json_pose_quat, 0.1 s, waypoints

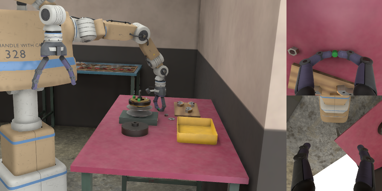R 284 7 280, 0 0 -100, 0 100 0, 126, tips 0 -74 146, 0 74 147. L 56 748 -1, 1 1 -100, -96 27 0, 12, tips 0 16 130, 0 -13 131. Base. Camera 1329 -482 513, -73 64 -23, 65 76 3
{"right": {"position": [0.284, 0.007, 0.280], "rotation": [0.001, 0.000, -1.000, 0.001], "gripper": 0.126, "thumb": [0.000, -0.074, 0.146], "index": [0.000, 0.074, 0.147]}, "left": {"position": [0.056, 0.748, -0.001], "rotation": [0.004, -0.605, 0.796, 0.001], "gripper": 0.012, "thumb": [0.000, 0.016, 0.130], "index": [0.000, -0.013, 0.131]}, "base": [0.000, 0.000, 0.000]}

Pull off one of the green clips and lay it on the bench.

{"right": {"rotation": [0.000, 0.000, -1.000, 0.000]}, "left": {"position": [0.055, 0.747, -0.001], "rotation": [-0.001, -0.603, 0.798, 0.002], "gripper": 0.032, "thumb": [0.000, 0.025, 0.130], "index": [0.000, -0.023, 0.130]}}
